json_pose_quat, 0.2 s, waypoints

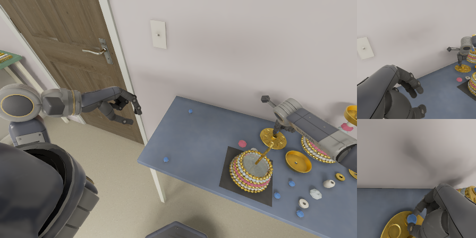R 681 -249 28, 0 0 -100, 77 -64 0, 6, tips 15 32 124, 16 60 125, 7 45 63, -11 43 56, -22 41 51. L 343 262 282, 17 -54 -82, -94 17 -30, 19, tips 15 -30 124, 24 -64 125, 6 -64 125, -10 -40 66, -21 -40 59. Base. Camera 107 28 628, 60 23 -76, 36 -93 0
{"right": {"position": [0.681, -0.249, 0.028], "rotation": [0.000, 0.906, 0.424, -0.002], "gripper": 0.006, "thumb": [0.015, 0.032, 0.124], "index": [0.016, 0.060, 0.125], "middle": [0.007, 0.045, 0.063], "ring": [-0.011, 0.043, 0.056], "little": [-0.022, 0.041, 0.051]}, "left": {"position": [0.343, 0.262, 0.282], "rotation": [0.103, 0.582, -0.757, 0.279], "gripper": 0.019, "thumb": [0.015, -0.030, 0.124], "index": [0.024, -0.064, 0.125], "middle": [0.006, -0.064, 0.125], "ring": [-0.010, -0.040, 0.066], "little": [-0.021, -0.040, 0.059]}, "base": [0.000, 0.000, 0.000]}

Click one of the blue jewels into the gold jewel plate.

{"right": {"position": [0.680, -0.249, 0.029], "gripper": 0.000, "thumb": [0.018, 0.059, 0.113], "index": [0.021, 0.034, 0.113], "ring": [-0.011, 0.044, 0.055]}, "left": {"position": [0.342, 0.262, 0.282], "rotation": [0.102, 0.582, -0.757, 0.280], "little": [-0.021, -0.040, 0.058]}}
